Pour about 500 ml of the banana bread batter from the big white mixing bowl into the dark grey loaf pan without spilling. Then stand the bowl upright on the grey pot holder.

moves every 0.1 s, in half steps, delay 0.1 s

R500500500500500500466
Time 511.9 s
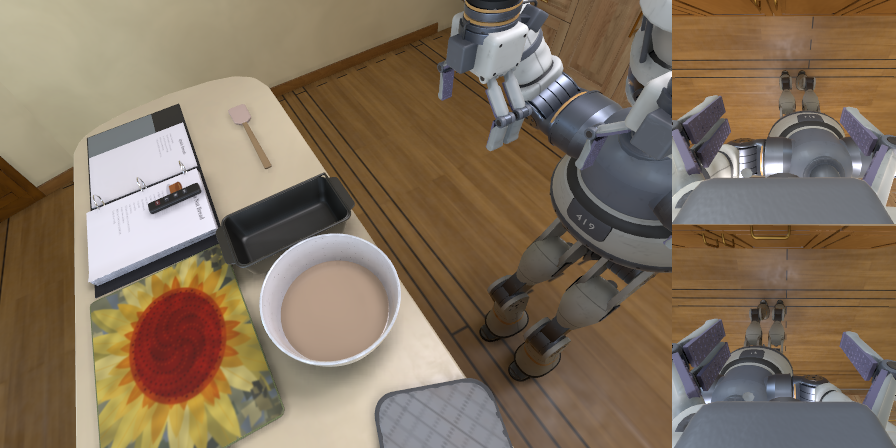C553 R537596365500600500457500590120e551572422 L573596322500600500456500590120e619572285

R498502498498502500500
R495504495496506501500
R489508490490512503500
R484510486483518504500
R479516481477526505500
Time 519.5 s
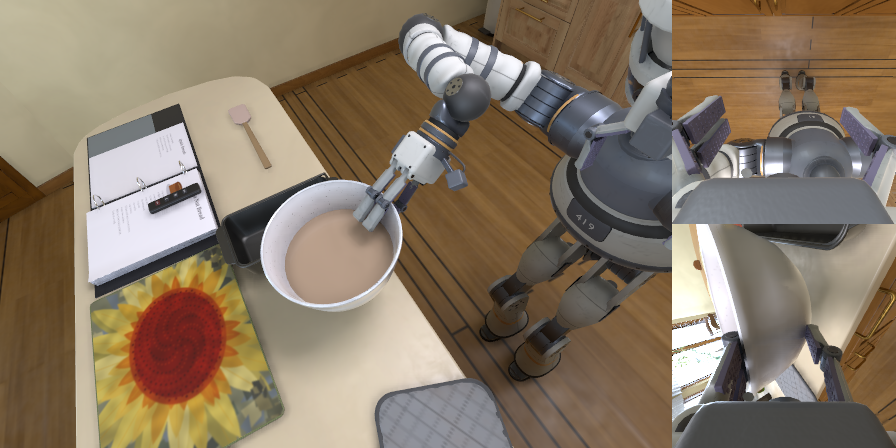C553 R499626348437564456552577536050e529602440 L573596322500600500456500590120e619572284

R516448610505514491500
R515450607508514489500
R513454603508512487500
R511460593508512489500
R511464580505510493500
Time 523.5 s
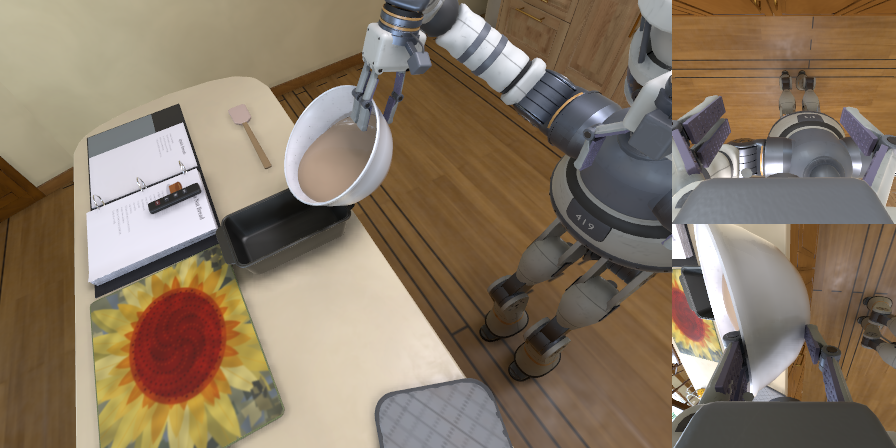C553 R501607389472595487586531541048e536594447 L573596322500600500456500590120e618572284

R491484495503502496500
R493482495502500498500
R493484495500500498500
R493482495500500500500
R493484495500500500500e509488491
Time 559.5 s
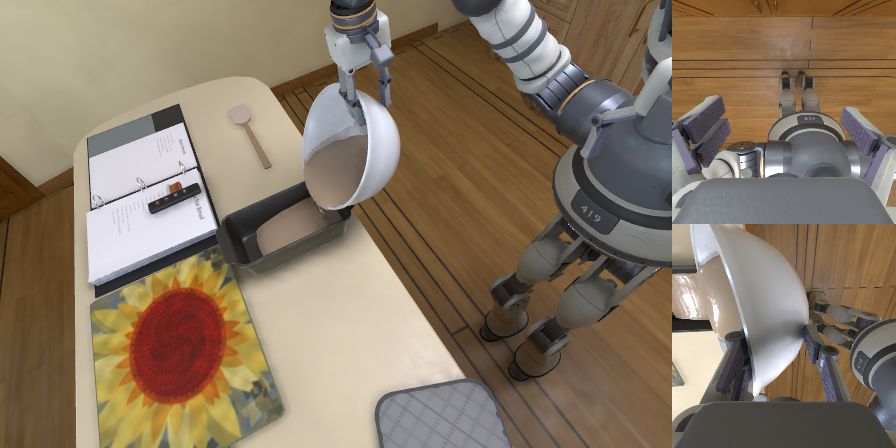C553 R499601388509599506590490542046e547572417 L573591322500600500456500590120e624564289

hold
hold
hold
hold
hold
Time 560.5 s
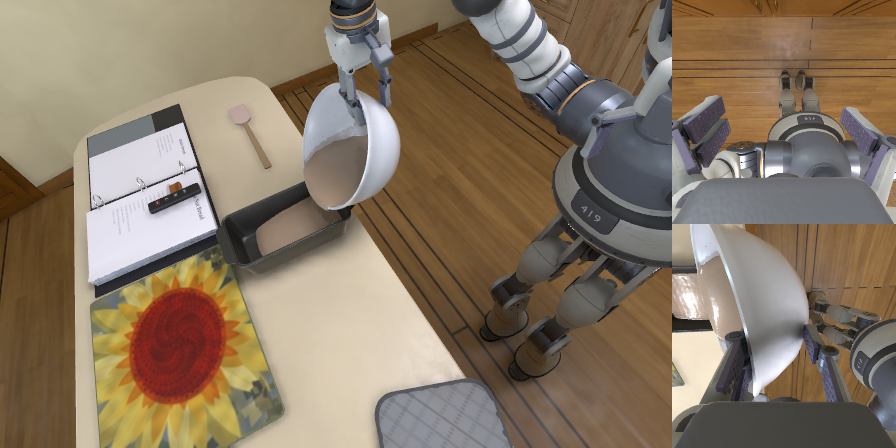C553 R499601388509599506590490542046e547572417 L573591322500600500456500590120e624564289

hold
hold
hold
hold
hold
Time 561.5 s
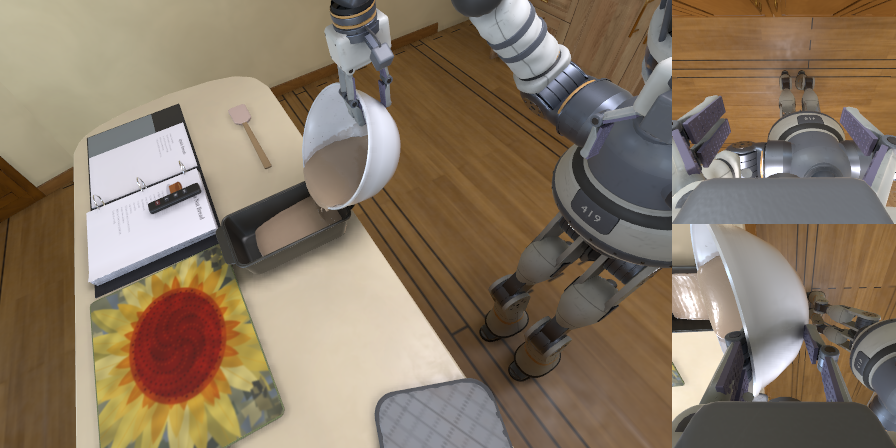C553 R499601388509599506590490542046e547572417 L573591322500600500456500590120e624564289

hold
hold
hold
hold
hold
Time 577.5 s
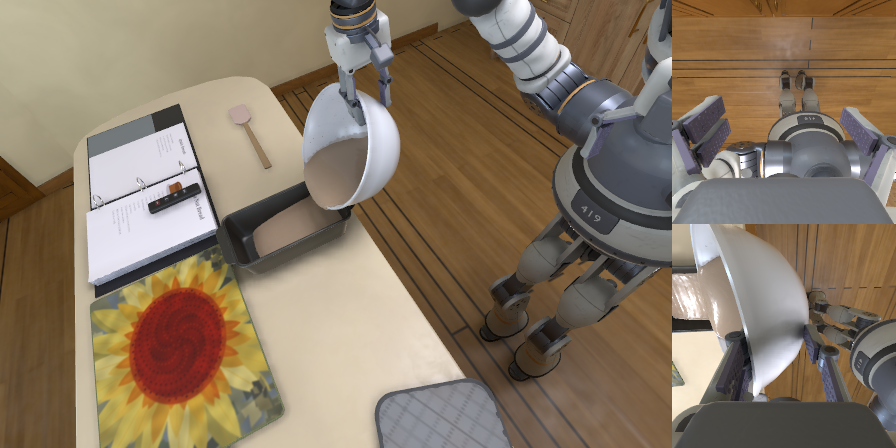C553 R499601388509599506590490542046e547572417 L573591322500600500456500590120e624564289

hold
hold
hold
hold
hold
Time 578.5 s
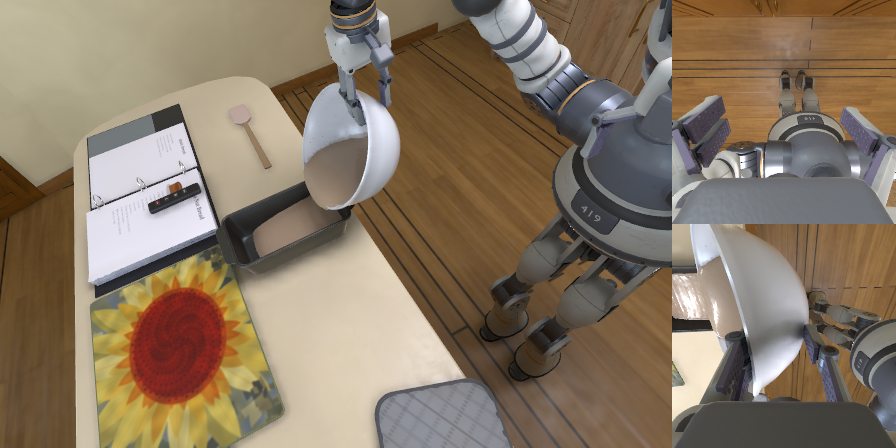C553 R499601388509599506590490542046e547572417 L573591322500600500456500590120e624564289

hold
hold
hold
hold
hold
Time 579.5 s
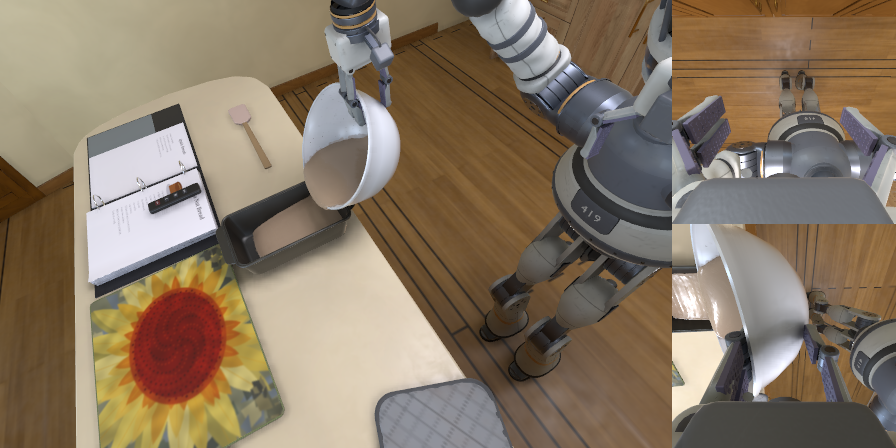C553 R499601388509599506590490542046e547572417 L573591322500600500456500590120e624564289

hold
hold
hold
hold
hold
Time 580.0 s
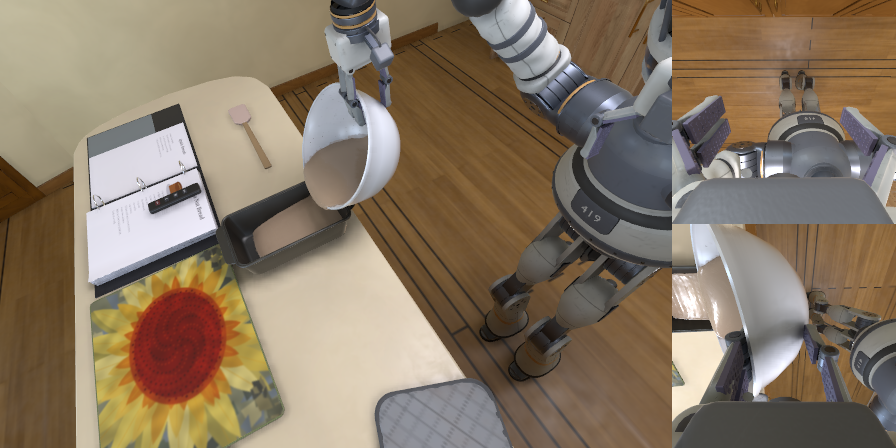C553 R499601388509599506590490542046e547572417 L573591322500600500456500590120e624564289

hold
hold
hold
hold
hold
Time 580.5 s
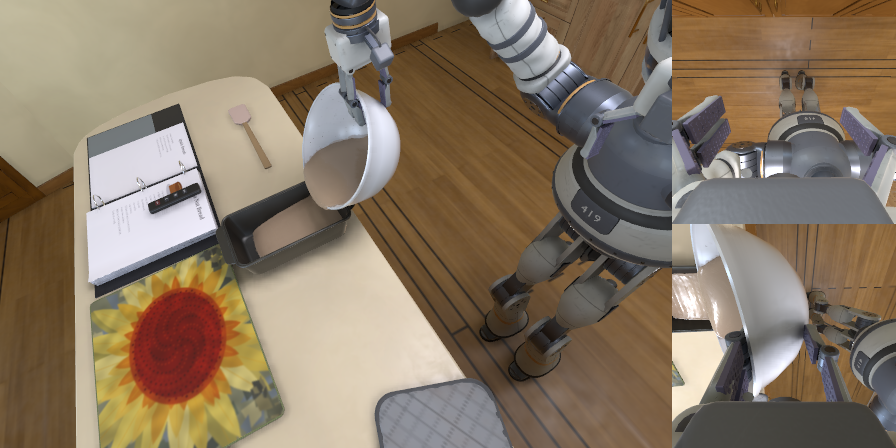C553 R499601388509599506590490542046e547572417 L573591322500600500456500590120e624564289

hold
hold
hold
hold
hold
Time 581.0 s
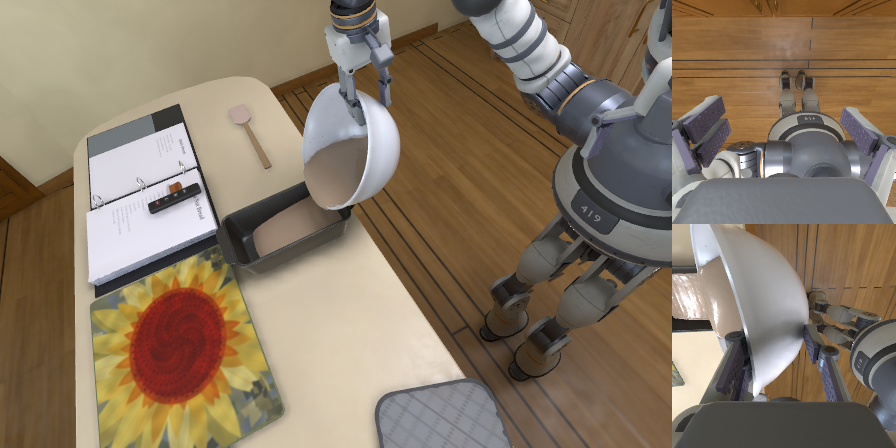C553 R499601388509599506590490542046e547572417 L573591322500600500456500590120e624564289

hold
hold
hold
hold
hold
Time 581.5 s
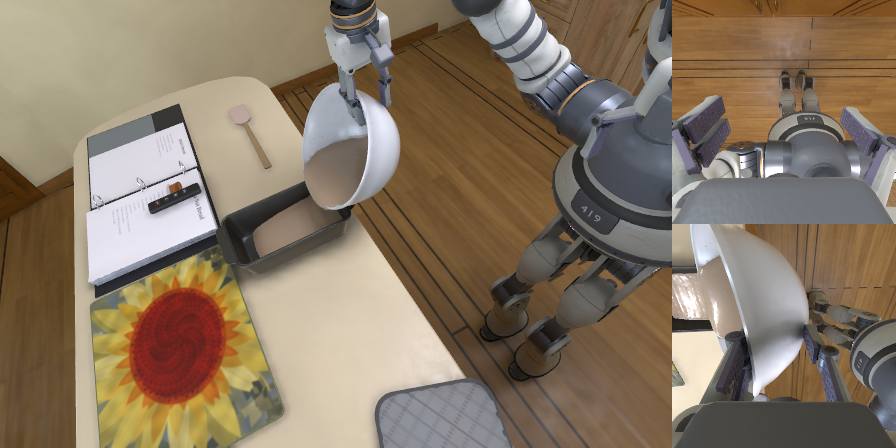C553 R499601388509599506590490542046e547572417 L573591322500600500456500590120e624564289

hold
hold
hold
hold
hold
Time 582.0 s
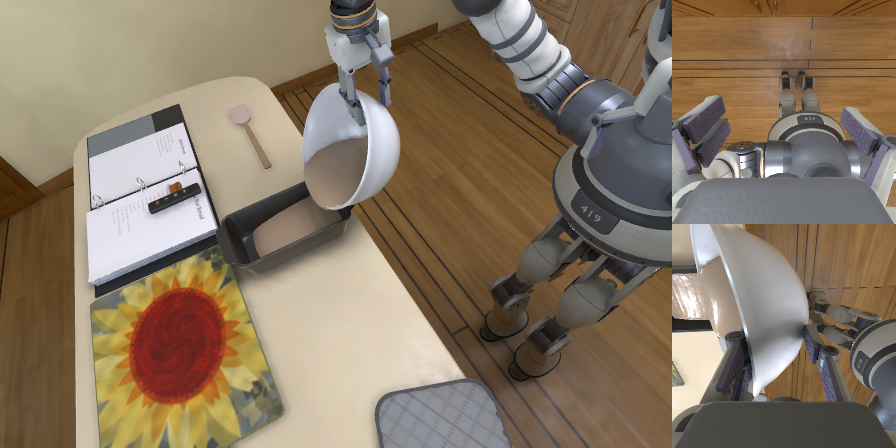C553 R499601388509599506590490542046e547572417 L573591322500600500456500590120e624564289

hold
hold
hold
hold
hold
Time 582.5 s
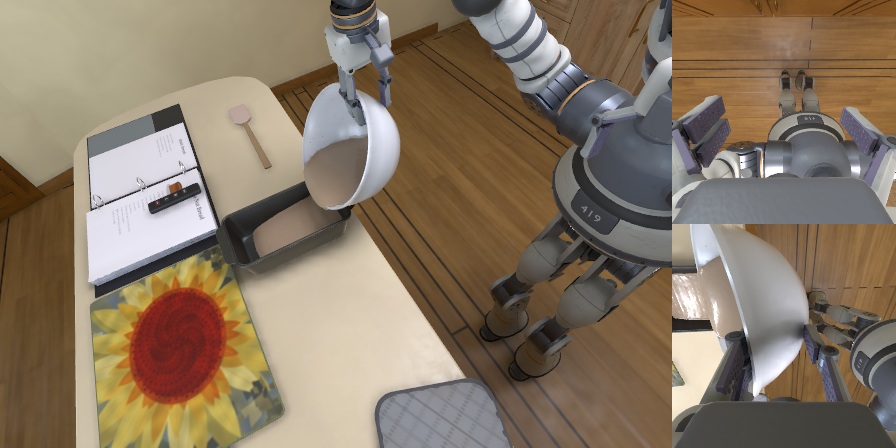C553 R499601388509599506590490542046e547572417 L573591322500600500456500590120e624564289

hold
hold
hold
hold
hold
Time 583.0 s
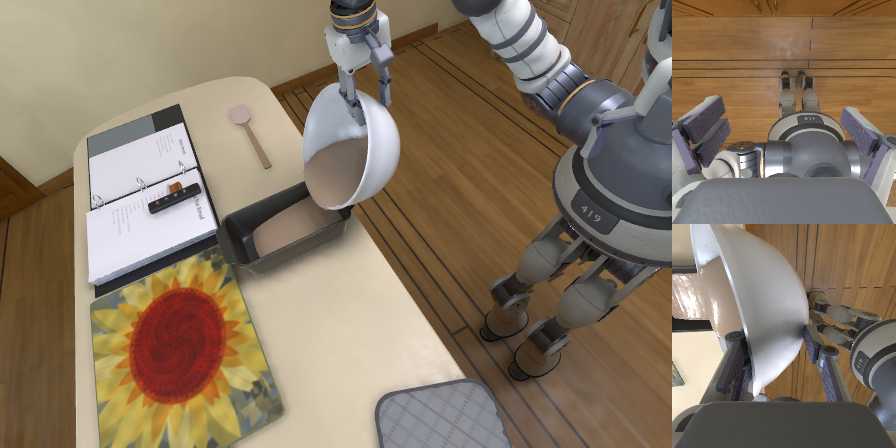C553 R499601388509599506590490542046e547572417 L573591322500600500456500590120e624564289

hold
hold
hold
hold
hold
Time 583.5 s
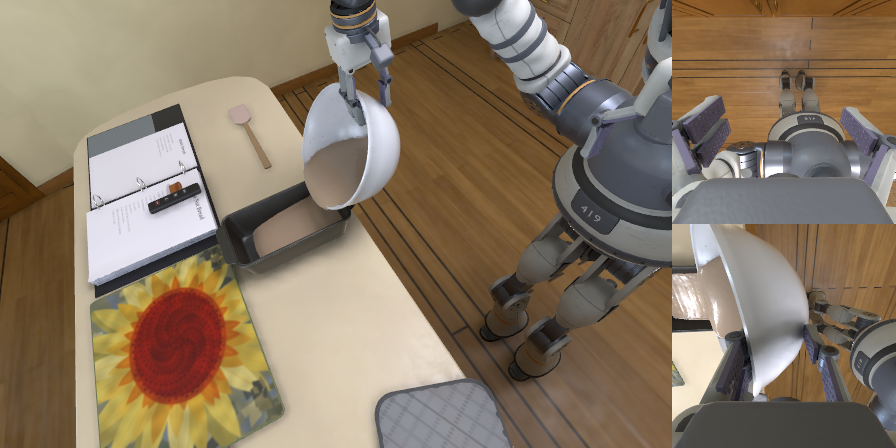C553 R499601388509599506590490542046e547572417 L573591322500600500456500590120e624564289

hold
hold
hold
hold
hold
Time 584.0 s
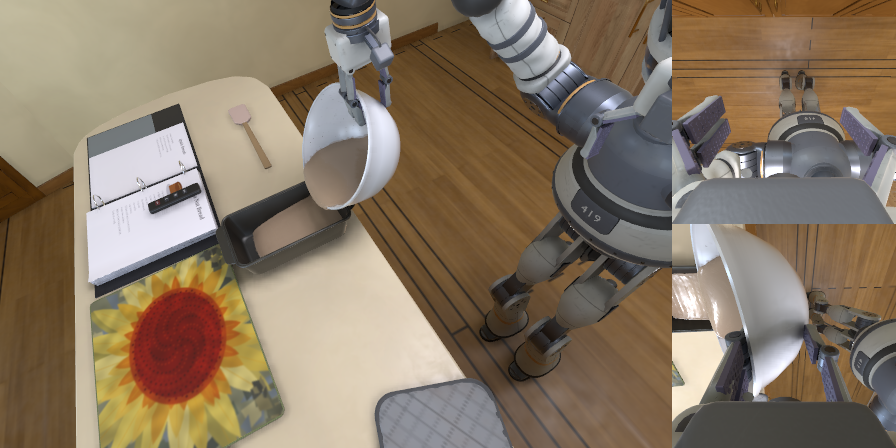C553 R499601388509599506590490542046e547572417 L573591322500600500456500590120e624564289

hold
hold
hold
R502492500
R504492501500500502500
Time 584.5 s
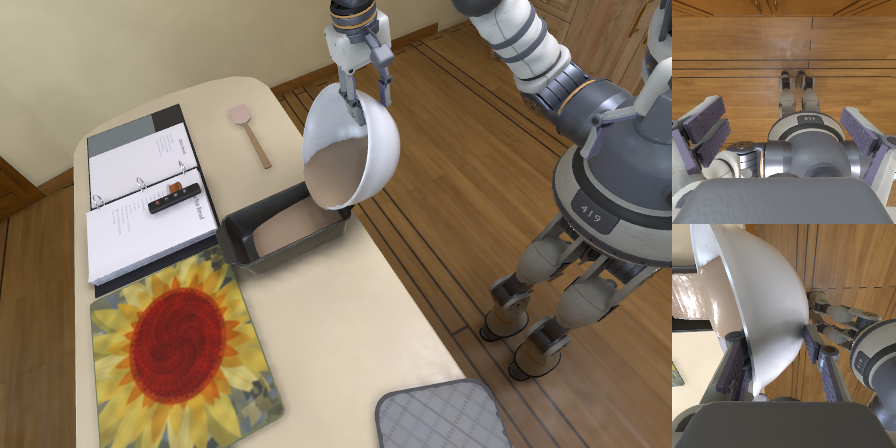C553 R499601388509599506590490542046e547572417 L573591322500600500456500590120e624564289

hold
Re509492495
R502490500
hold
R504490501
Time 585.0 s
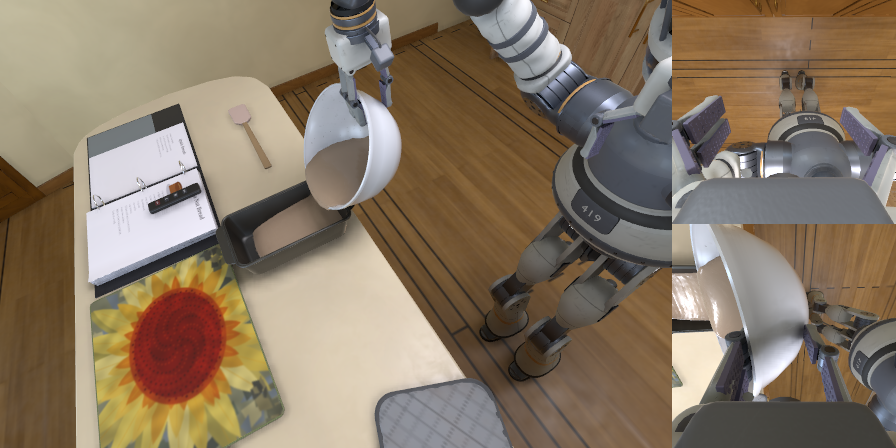C553 R500601388510599506590489542046e548571417 L573591322499600500456500590120e625563290

hold
R504490501498500502500
hold
hold
R502492500
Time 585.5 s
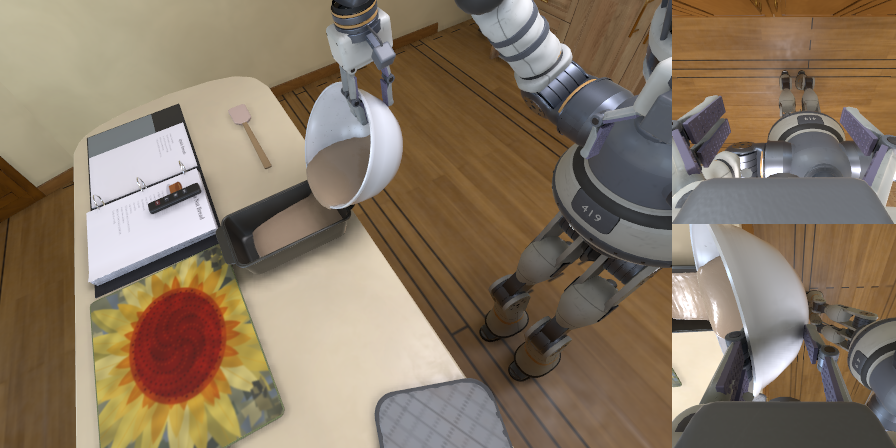C553 R501601389510599506590488542046e548571417 L573591322500600500456500590120e625564289

hold
R504490501
hold
R502490500
hold
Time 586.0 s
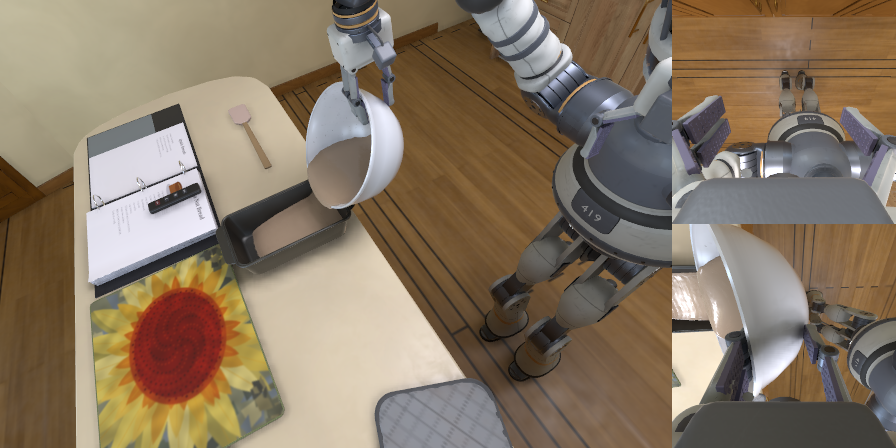C553 R501601389510599506590488542046e548571417 L573591322500600500456500590120e625564289

R502490500500500502500e507496493
hold
hold
hold
hold
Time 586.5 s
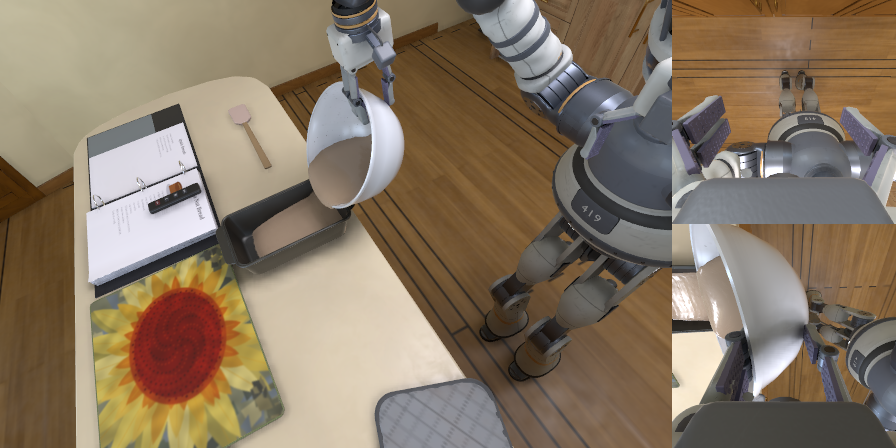C553 R501600389511599506590487542045e548570416 L573591322500600500456500590120e625564289

hold
hold
hold
R502492500
hold
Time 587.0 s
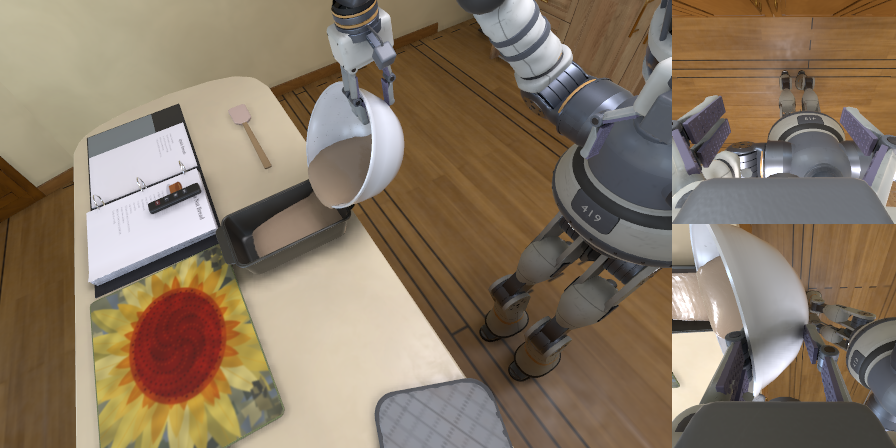C553 R501601389511599507590487542045e548570416 L573591322500600500456500590120e625564290

hold
hold
hold
hold
R502490500
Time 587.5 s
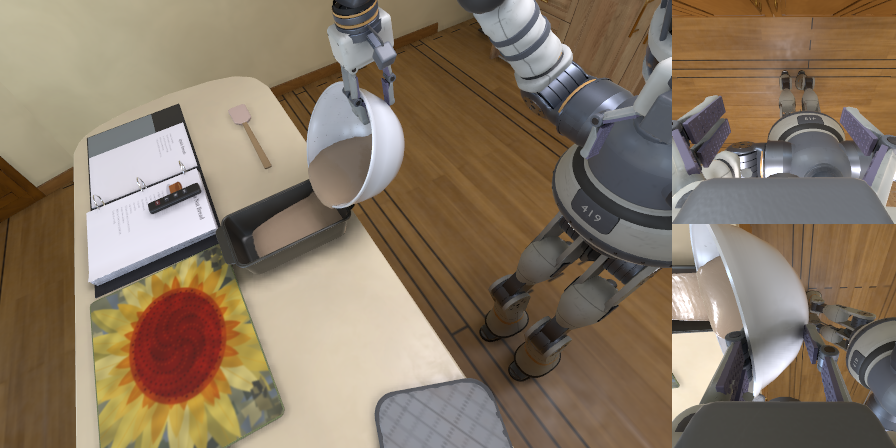C553 R501601389511599506590487542045e548570417 L573591322500600500456500590120e625564289

hold
hold
hold
hold
hold
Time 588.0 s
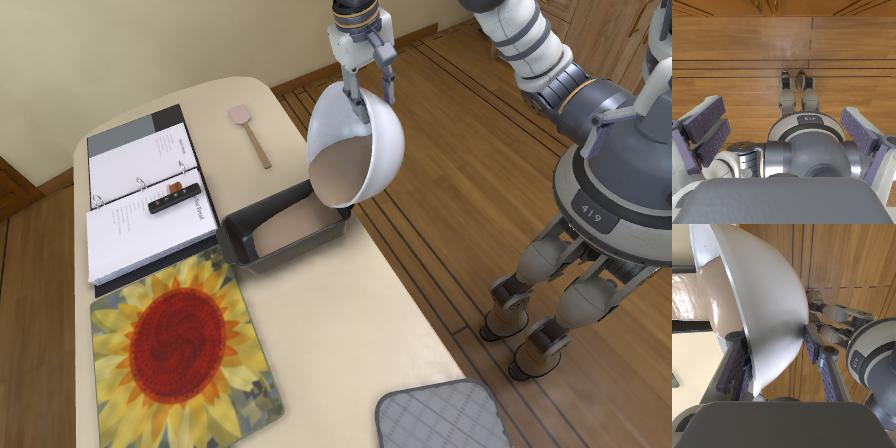C553 R501601389511599507590487542045e549570417 L573591322500600500456500590120e625564289

hold
R502492500
hold
hold
hold
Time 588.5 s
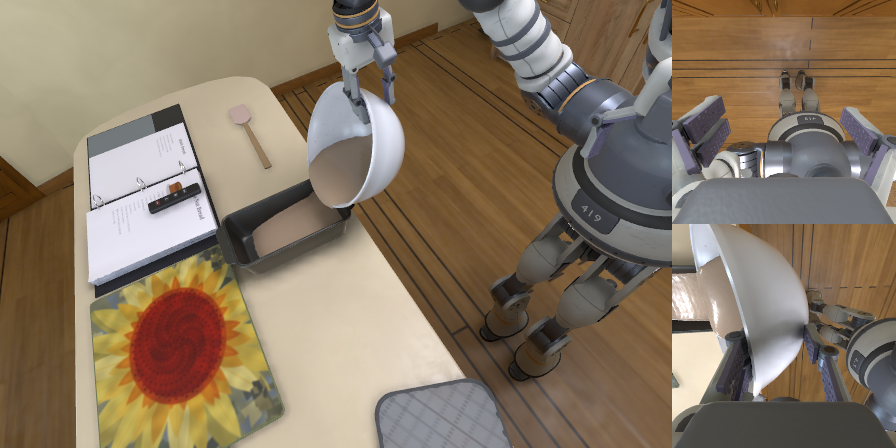C553 R501601389511599506590487542045e549570417 L573591322500600500456500590120e625564289

hold
hold
hold
hold
hold
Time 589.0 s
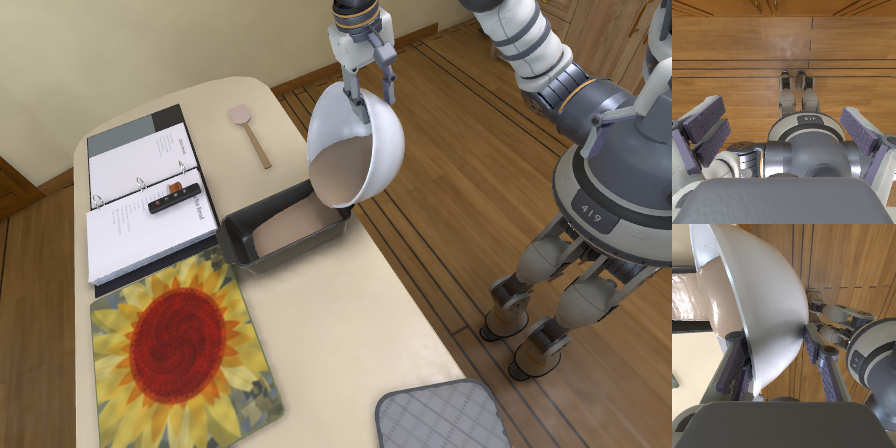C553 R501601389511599506590487542045e549570417 L573591322500600500456500590120e625564289

hold
R504490501
R508492501497500508500
R512492504494500511500
R515492506494500513500
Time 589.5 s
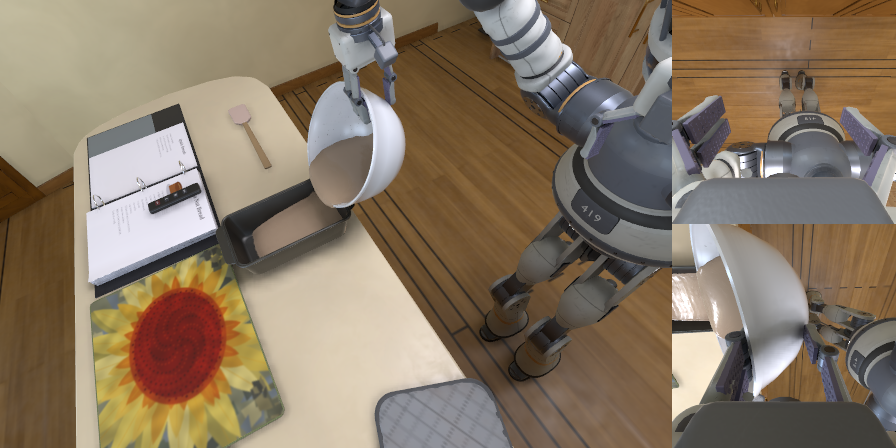C553 R502601389509599506590489542045e551568420 L573591322500600500456500590120e625564290

R515494508494500511500e518490545
R513494506494500511500e503500549
Re497506538
hold
R498488498498500500500
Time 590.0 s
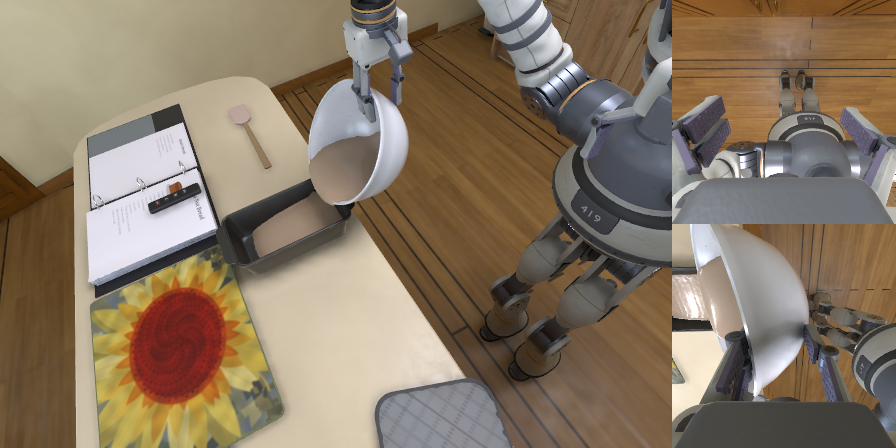C553 R504601391503600503590496542046e552568428 L573591322500600500456500590120e625564290

R493490495500500498500
R489488492503500496500
R489490494503500496500
R491490495503500496500
R493490495e500500470
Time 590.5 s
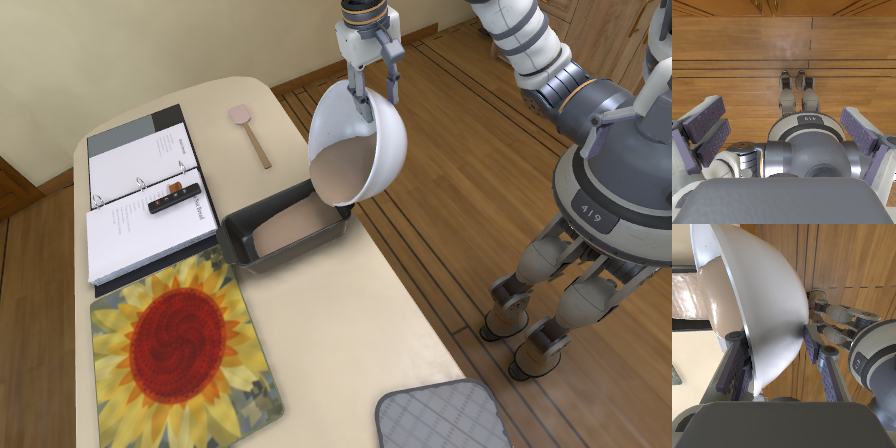C553 R503601390509600505590490542046e549570423 L573591322500600500456500590120e625564290

R494490497500500502500e508492473
R498490498500500502500e511492479
R500488500
hold
R500492498499500504500
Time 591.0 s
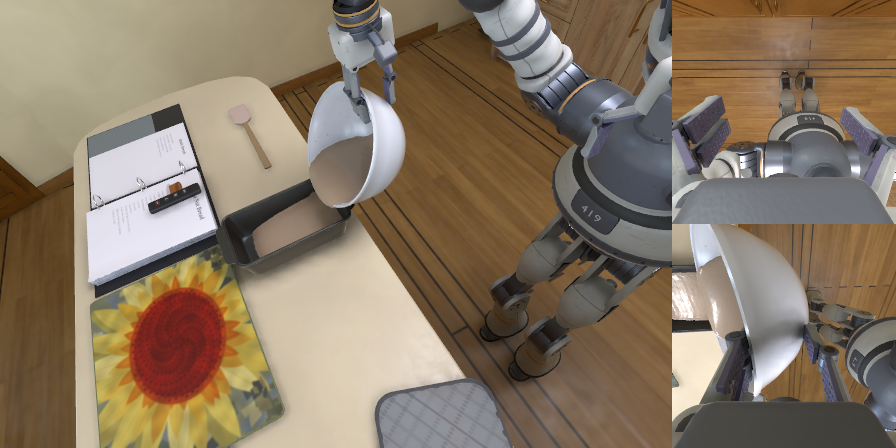C553 R502600389511599506590487542045e549570417 L573591322500600500456500590120e625564290

hold
hold
hold
hold
hold
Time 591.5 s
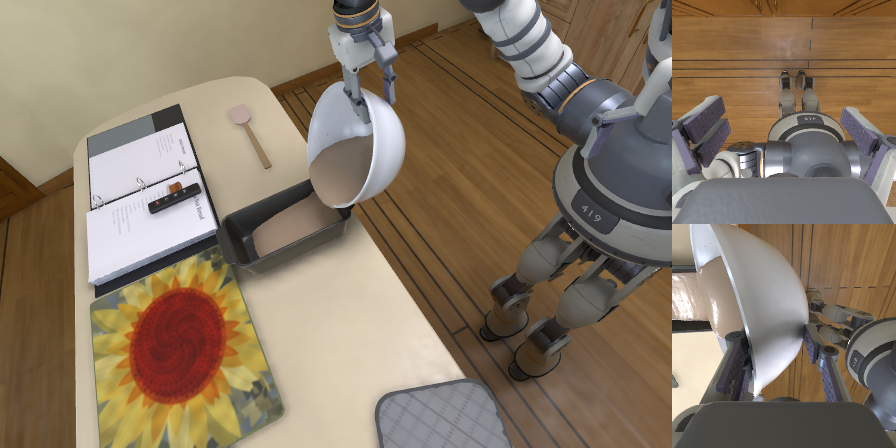C553 R501600389511599507590487542045e549570417 L573591322500600500456500590120e625564290

hold
hold
hold
hold
hold
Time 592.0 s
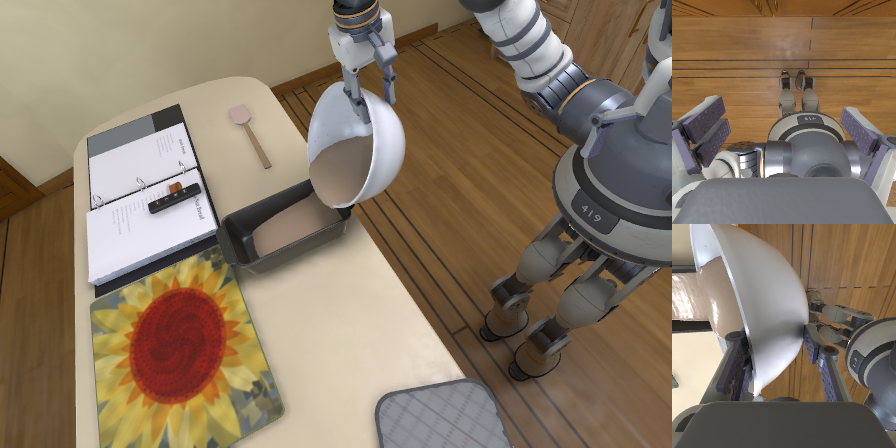C553 R501600389511599507590487542045e549570417 L573591322500600500456500590120e625564290

hold
hold
hold
hold
hold
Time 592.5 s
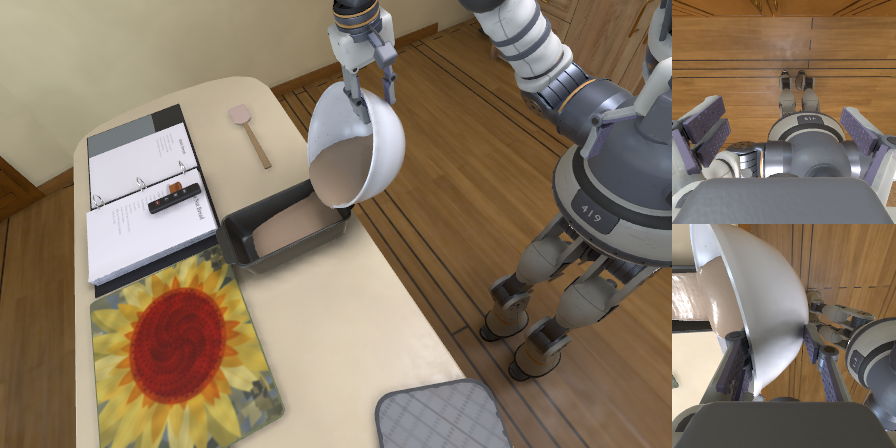C553 R501601389511599507590487542045e549570417 L573591322500600500456500590120e625564290

hold
hold
hold
hold
hold
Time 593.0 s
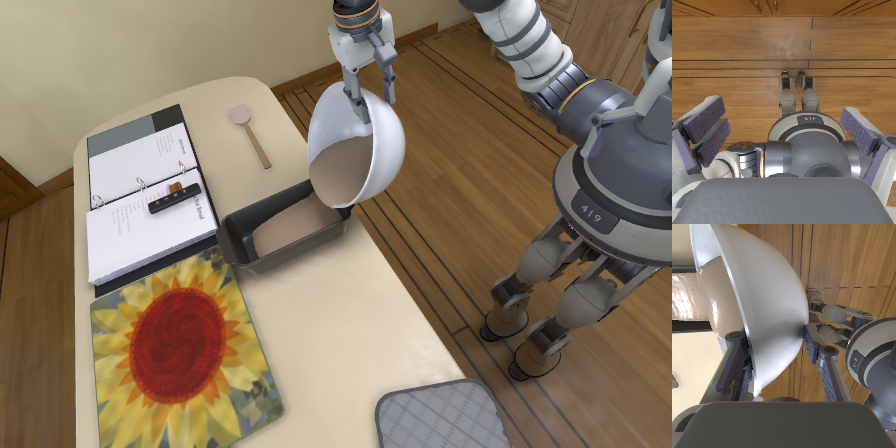C553 R501601389511599507590487542045e549570417 L573591322500600500456500590120e625564290

hold
hold
hold
hold
hold
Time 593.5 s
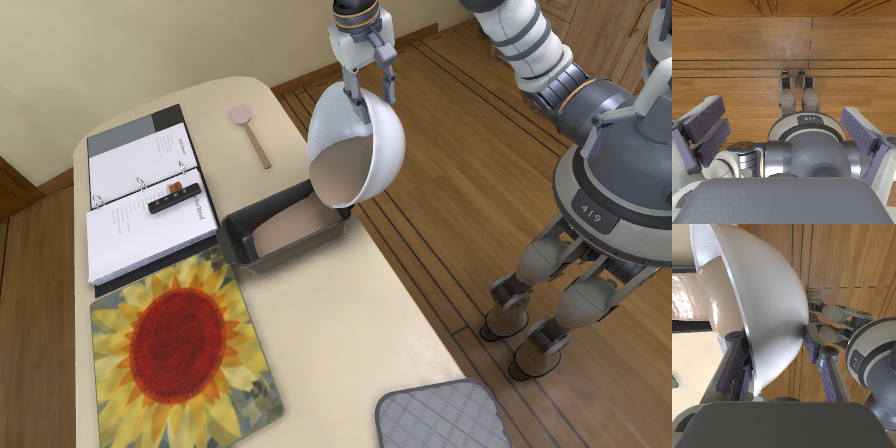C553 R501600389511599507590487542045e549570417 L573591322500600500456500590120e625564290

hold
hold
hold
hold
hold
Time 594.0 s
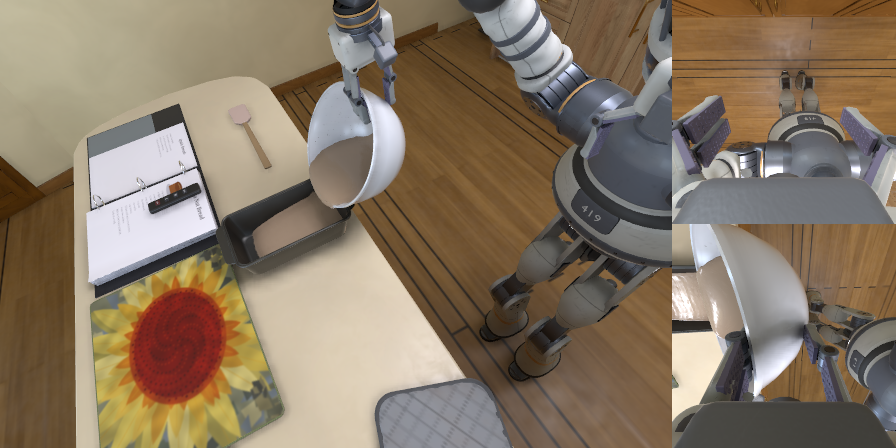C553 R501600389511599507590487542045e549570417 L573591322500600500456500590120e625564290

R502492500497500506500
R506492503497500508500
R509492505495500509500
R513494506494500511500
R517502507494500513500e509496564
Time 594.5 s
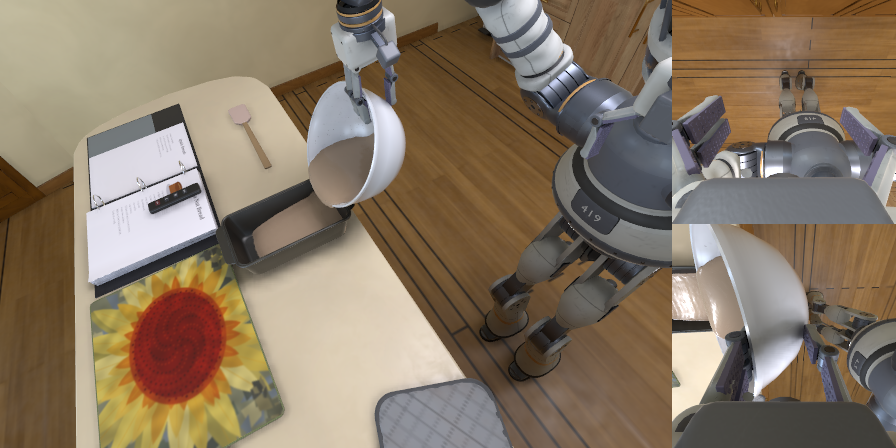C553 R502601390509599506590490542046e551569419 L573591322500600500456500590120e625564289

R517498507491500519500e491518592
R517494509489500521500e486528595
R515490508485500520500e496522580
R515496506488498516500e503516561
R514496504490498515500e503514547
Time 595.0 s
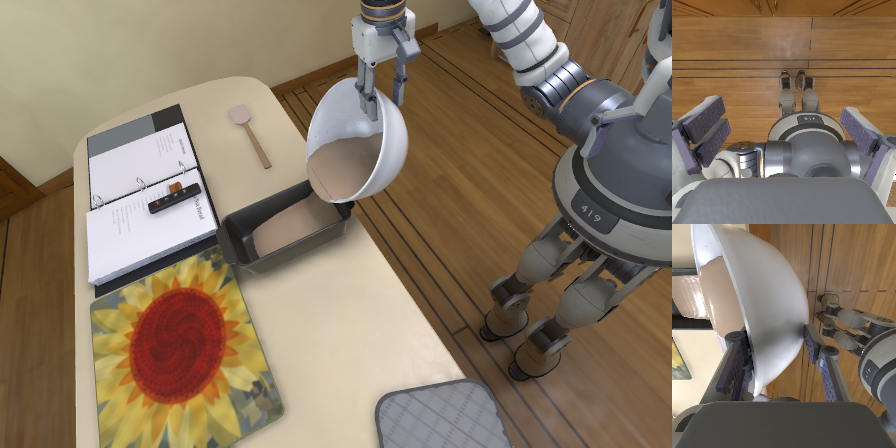C553 R506602391496600501591503542046e550571437 L573591322500600500456500590120e624564289

R510494503492500511500e501512533
R506492501495500509500e501508520
R502490500497500506500
R500490498500500502500
R496488497500500498500
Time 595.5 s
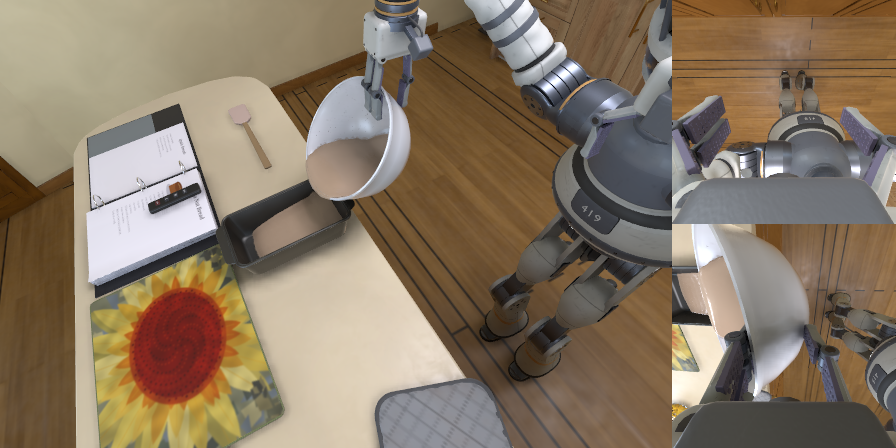C553 R507603392491600497590510542046e550574443 L573591322500600500456500590120e624564289

R493486493503500496500
R489486494503500494500
R485486492505500491500
R483486491506500489500e490494446
R483486489508500489500e497488435
